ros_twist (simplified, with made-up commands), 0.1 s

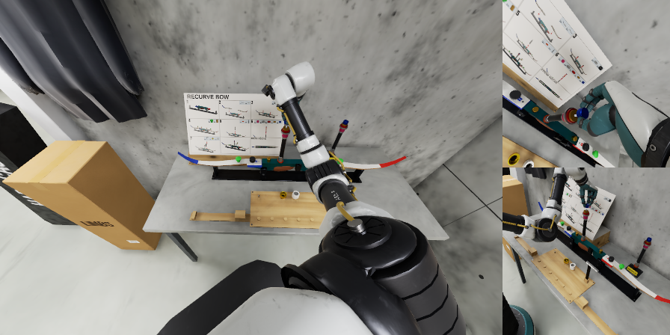R 499 -537 369, -11 -10 -99, 86 -51 -4, 17, tips 15 31 124, 23 63 125, 6 62 125, -10 43 56, -22 42 51. Base. Head -34 47. Camera 60 -50 756, 56 -38 -73, -57 -82 0

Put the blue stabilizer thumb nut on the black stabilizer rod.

twist: {linear: {x: -0.003, y: -0.002, z: 0.000}, angular: {x: 0.00, y: 0.00, z: 0.00}}
gripper: {position: 0.002}
thumb: {thumb_x: -0.009, thumb_y: 0.005, thumb_z: -0.008}
index: {index_x: 0.000, index_y: 0.000, index_z: 0.000}
middle: {middle_x: 0.000, middle_y: 0.000, middle_z: 0.000}
ring: {ring_x: 0.000, ring_y: 0.000, ring_z: 0.000}
little: {little_x: 0.000, little_y: 0.000, little_z: 0.000}
cmd_vel: {linear: {x: 0.000, y: 0.000}, angular: {z: 0.00}}
head: {pan: 0.00, tilt: 0.00}
